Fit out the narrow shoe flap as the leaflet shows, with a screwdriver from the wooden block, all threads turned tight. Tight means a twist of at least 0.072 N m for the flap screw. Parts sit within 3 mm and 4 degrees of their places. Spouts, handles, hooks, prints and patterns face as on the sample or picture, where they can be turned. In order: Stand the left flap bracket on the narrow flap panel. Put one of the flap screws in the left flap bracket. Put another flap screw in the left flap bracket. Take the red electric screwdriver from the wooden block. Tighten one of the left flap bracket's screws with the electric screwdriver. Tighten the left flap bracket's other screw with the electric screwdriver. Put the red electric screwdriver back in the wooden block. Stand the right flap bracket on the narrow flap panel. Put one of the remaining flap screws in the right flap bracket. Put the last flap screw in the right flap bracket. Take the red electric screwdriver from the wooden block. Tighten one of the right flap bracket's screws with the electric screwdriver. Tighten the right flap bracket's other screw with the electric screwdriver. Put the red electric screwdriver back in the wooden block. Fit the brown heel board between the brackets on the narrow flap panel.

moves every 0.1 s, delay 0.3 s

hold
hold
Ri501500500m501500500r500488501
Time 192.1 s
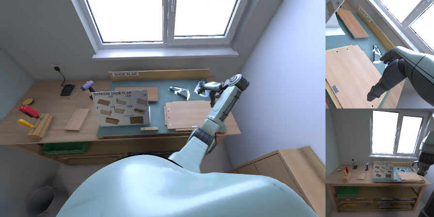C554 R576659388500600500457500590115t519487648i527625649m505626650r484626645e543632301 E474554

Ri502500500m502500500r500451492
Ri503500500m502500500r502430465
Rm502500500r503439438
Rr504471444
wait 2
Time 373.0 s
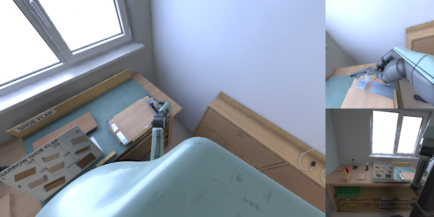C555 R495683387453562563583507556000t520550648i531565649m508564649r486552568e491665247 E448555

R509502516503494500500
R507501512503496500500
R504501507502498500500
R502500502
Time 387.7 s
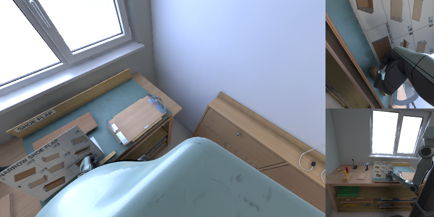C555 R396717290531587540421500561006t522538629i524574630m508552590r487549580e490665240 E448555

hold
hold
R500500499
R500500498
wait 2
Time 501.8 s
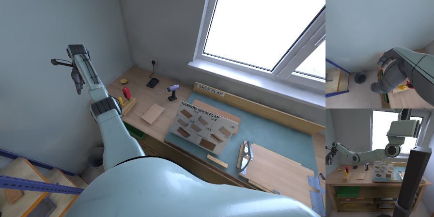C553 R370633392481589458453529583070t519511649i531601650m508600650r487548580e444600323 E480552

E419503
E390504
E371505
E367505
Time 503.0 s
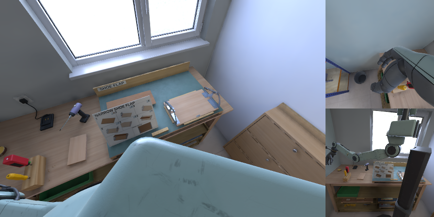C555 R294632217523589460405529509070t519511649i531601650m508600650r487548580e392599238 E425555

hold
R500500502
R501502509499503499500t500504500i500496500m500496500
R503505519498507497500t500507500i500493500m500493500
R505507530497511496500t500510500i500490500m500490500
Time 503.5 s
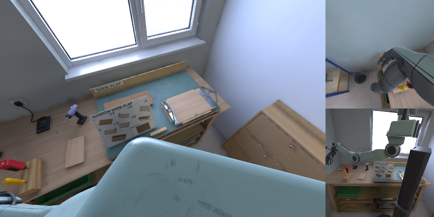C555 R294632215523589460405529509070t519511649i531601650m508600650r487548580e392599237 E425555

R507508537497514495500t500504500i500495500m500495500
R508510541496515495500t500503500i500495500m500495500
R509511543496516495500t500503500i500497500
R510512543496516494500i500497500
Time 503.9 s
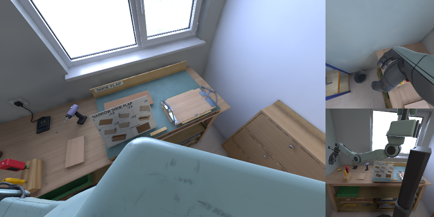C555 R296635227521586453409535522053t520520649i531592650m508592650r487548580e394603243 E425555

R510511543496517494500m500498500
R511511543497517495500t501511498i500494499m500494498r500500498
R512510543497517496500t500501500i500499500m500499500r500500501
R513510543496516495500i500501500m500501500r500500501
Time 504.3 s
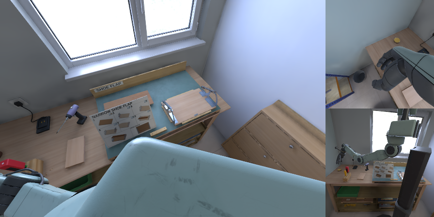C555 R300639246515581443421544542048t520522649i531589650m508589650r487548580e398608253 E425555

R513510542496516495500r500500501
R514510542497517496500
R515511541497517496500
R515510540497517496500
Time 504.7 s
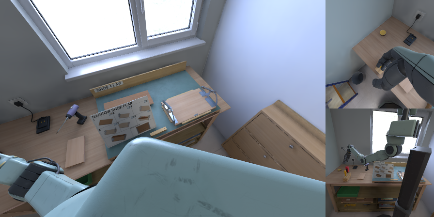C555 R305644265504576436437552557045t520524649i531588650m508588650r487548580e403613262 E425555

R515509540497517496500
R516509540497517496500
R517509540497517496500
R517509539496517497500
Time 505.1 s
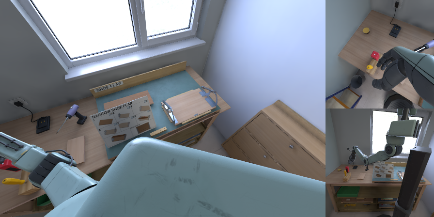C555 R311648283491573432457559569046t520523649i531589650m508588650r487548580e408617269 E425555

R518509539497517497500
R518508538497517497500
R518507538497518497500
R519508538497518496500
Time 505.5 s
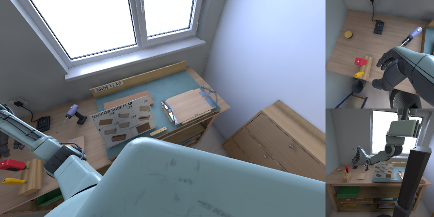C555 R319652300476570433480564574046t520523649i531589650m508588650r487548580e414620276 E425555

R520508537497517497500
R520508536498517497500
R520508536498517497500
R521507535497517497500
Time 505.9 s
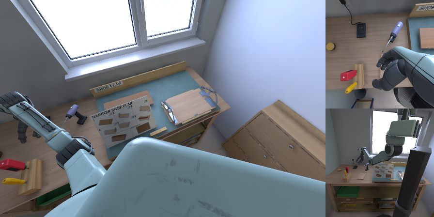C555 R326655318461568438503569573046t520523649i531589650m508588650r487548580e419621283 E425555

R522508535497518497500
R522508535498518498500
R523508534498517498500
R523508532498517497500
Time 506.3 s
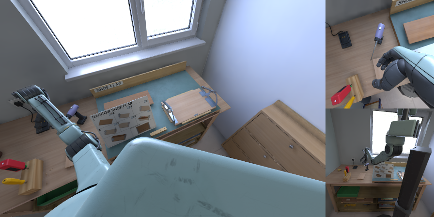C555 R335659334448567447526571565046t520523649i531589650m508588650r487548580e424622289 E425555

R522507529498517498500
R513504518499510499500
R504502505500503499500
R500500500
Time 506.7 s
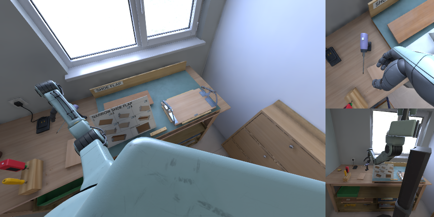C555 R345662349438567460544572554046t520523649i531589650m508588650r487548580e429623293 E425555

hold
hold
hold
R511504513499508499500
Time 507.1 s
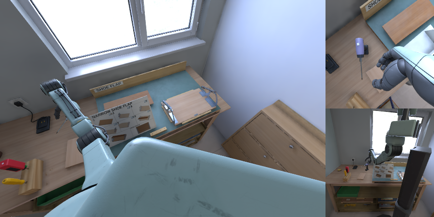C555 R346663351437568462546572552046t520523649i531589650m508588650r487548580e430623294 E425555

R522508526498515499500
R526509530497517499500
R527509530498518498500
R527509528498518498500
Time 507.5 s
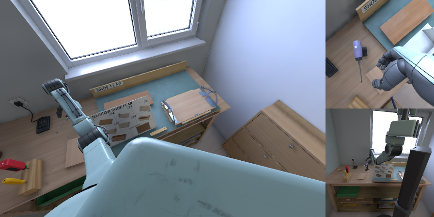C555 R351665357434568468552572546046t520523649i531589650m508588650r487548580e432623296 E425555

R526510525498518498500
R527511524498518498500
R528511524498518499500
R529511524499518499500
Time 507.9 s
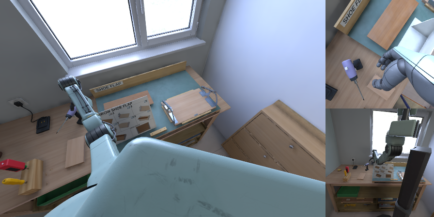C555 R363669370429569485564572526046t520523649i531589650m508588650r487548580e437623300 E425555

R529512522499518499500
R529512520498518499500
R530511519498518498500
R530511517499518498500
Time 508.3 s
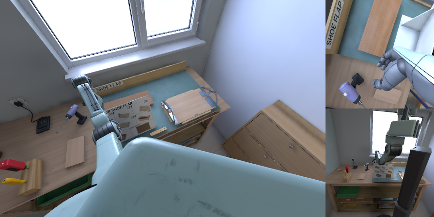C555 R375674381428569503569572506046t520523649i531589650m508588650r487548580e442624302 E425555

R531512516499518499500
R532513514498518499500
R533513513498518499500
R533512511499518499500
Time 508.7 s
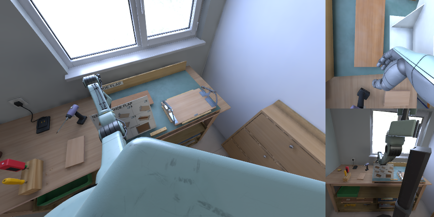C555 R389680390433571521569570484046t520523649i531589650m508588650r487548580e448626305 E425555

R533512510499517499500
R534512508498517499500
R535512506498518498500
R536511505498518498500
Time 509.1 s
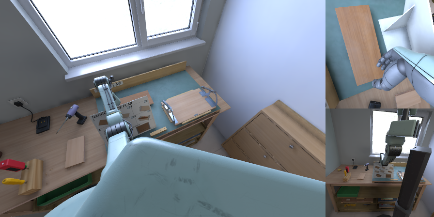C555 R405685396441572536563569464046t520523649i531589650m508588650r487548580e454629305 E425555

R535510503498518499500
R532510501498516499500
R528508499498514499500
R522505499499511499500
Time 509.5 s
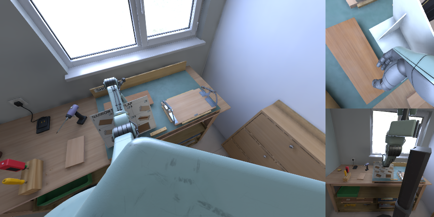C555 R421691399455575549551566445046t520523649i531589650m508588650r487548580e460632305 E425555

R514504499499507499500
R507502499
hold
hold
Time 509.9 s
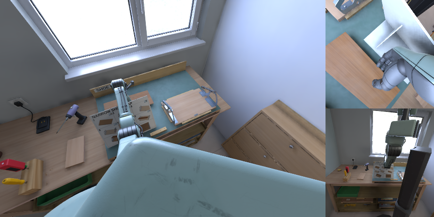C555 R431694399464576554542565436046t520523649i531589650m508588650r487548580e464634304 E425555

hold
R500500500
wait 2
R500508500
R500516499
R500519499
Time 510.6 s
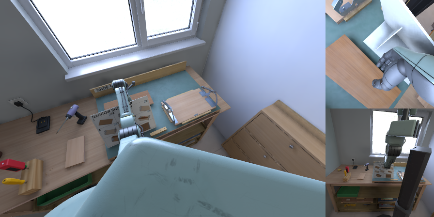C555 R432694398464577554542564436046t520523649i531589650m508588650r487548580e464634304 E425555

R500520499
R500519500
R500517500
R500515500
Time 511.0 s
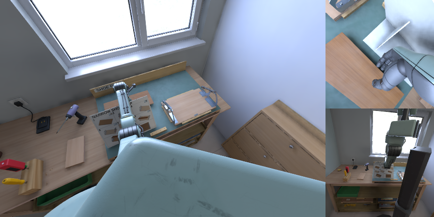C555 R432702398464577554542564436046t520523649i531589650m508588650r487548580e464634304 E425555

R500513499
R500511499
R500511500
R499508504
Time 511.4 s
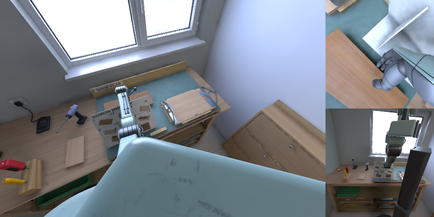C555 R432709398464577554542564436046t520523649i531589650m508588650r487548580e464634305 E425555

R498506506
R496503508
R496501508
R497499508
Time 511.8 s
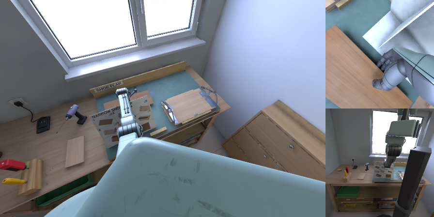C555 R432713400464577554542564436046t520523649i531589650m508588650r487548580e463630307 E425555

R497499506m500501500
R498500504
hold
Ri500499500
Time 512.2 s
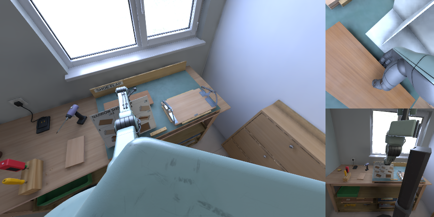C555 R430713403464577554542564436046t520523649i531589650m508588650r487548580e461623313 E425555

Ri500498500
Rm500501501
hold
Rt500502500i500499500m500499501
Rt500505500i500499500m500495500
Rt500505500i500499500m500494500
Rt500505500i500499500m500494500
Rt500504500i500499500m500494500
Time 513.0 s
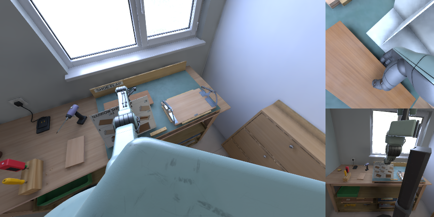C555 R430713404464577554542564436046t520524649i531590650m508588650r487548580e460622314 E425555

Rt500504500i500499500m500499500
R500499500t500504500i500499500m500500499
Rt500504500i500500499
Rt500504500i500500499
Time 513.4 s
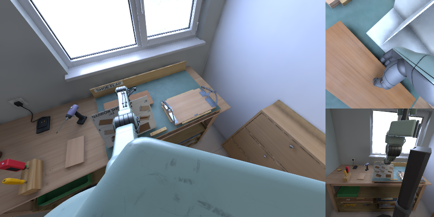C555 R430713404464577554542564436037t520530649i531590650m508582651r487548580e460622313 E425555

Rt499504500i500499500
Rt499504500i500501501
Rt500504500
Rt500504500i500501500
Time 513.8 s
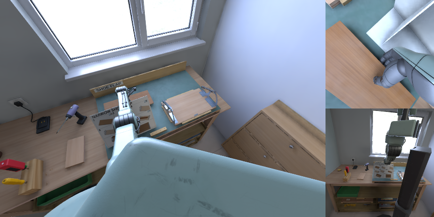C555 R430713404464576554542564436032t520535649i531590649m509583650r487548580e460622313 E425555

Rt500504500
Rt500504500
Rt500505499i500497500m499496499
Rt502518493i499489498m499489496r500500497
Rt504531486i498482496m499483493r500500496
Rt504534484i498481496m499481492
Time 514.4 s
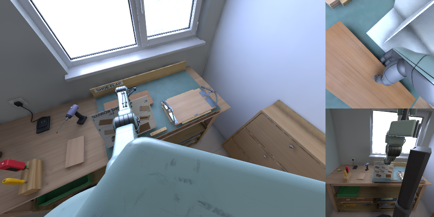C555 R430713404464576554542564436028t519541649i531591650m508584650r487548580e460622313 E425555

Rm499481492r500500497
R500502498499500499500r500500497
Ri499486497r500500497
R500502498r500501497
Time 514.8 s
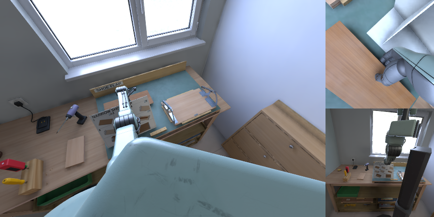C555 R430712404464575555541566437018t519545647i530585649m508580649r487548576e461623313 E425555

Rr500501497
hold
Rr500501497
hold
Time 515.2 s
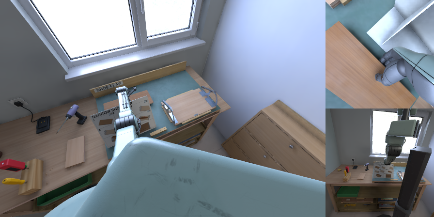C555 R430713404464575555541566437018t519545647i530585649m508580649r487549572e461624312 E425555

hold
R501497498r500501498
R501493498
R500490498
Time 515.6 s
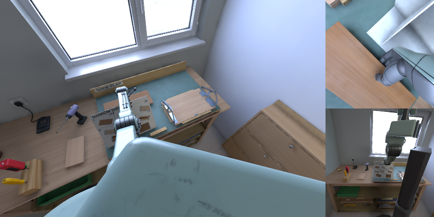C555 R430713404464575555541566437018t519545647i530585649m508580649r487550569e461624312 E425555

R500487498
R500485499499500499500i499488497m500481492r500501500
R500483500500500500500
R499481501501500501500
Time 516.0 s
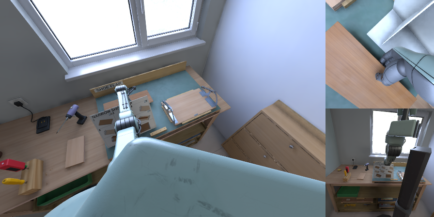C555 R430708404464576555541565437012t519549646i530581648m508579649r487551567e461626310 E425555

R499479502502500501500
R499477502503500501500t503526488i499489498m498481492
R499474503503500501500
R499469503504500502500
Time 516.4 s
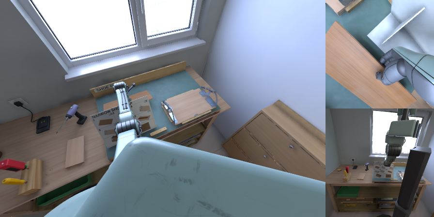C555 R429700405463574556541567438008t520551645i530579648m509577649r487552567e462629308 E425555

R499464502506500503500t503528487i499490497m499482492
R500462500506500503500
R500462500506500503500
R499463501507500504500t502531485i499491498m499485494
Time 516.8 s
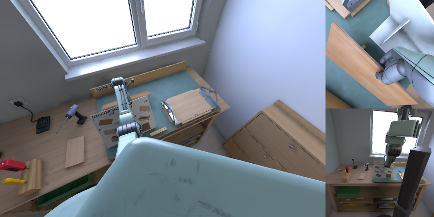C555 R429687406462569561539572443006t520550646i530577648m508574648r487552567e463632305 E425555

R499463500507500504500
R501461498507500503500
R502459495508500503500
R504459492508500504500
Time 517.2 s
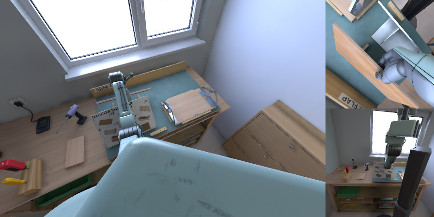C555 R429671406458562567535579449006t521550647i530578648m508574648r487552567e464635303 E425555

R505459489508500504500
R506459488508500504500
R506460487508500504500t500530485i499489497
R506460488509500504500
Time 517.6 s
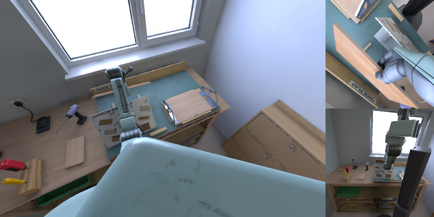C555 R430652403456552573531585458006t521550647i530578648m508574648r487552567e466638301 E425555

R506460488509500504500
R506461488508500504500
R505464489507500504500
R504472492506500503500
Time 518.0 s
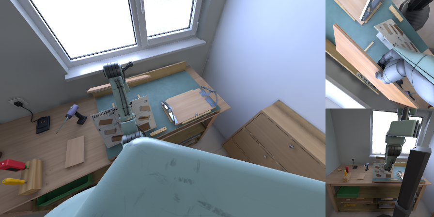C555 R433634398453541579527591469006t521550647i530577648m508574648r487552567e467640299 E425555

R503481495505500502500
R501490497
R500496499
hold
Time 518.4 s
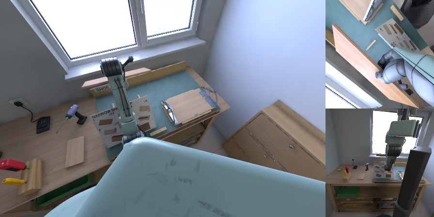C555 R434622394452532581523594476006t521550647i530577648m508574648r487552567e468639299 E425555

Rt499530484i499490497m499485494
hold
hold
hold
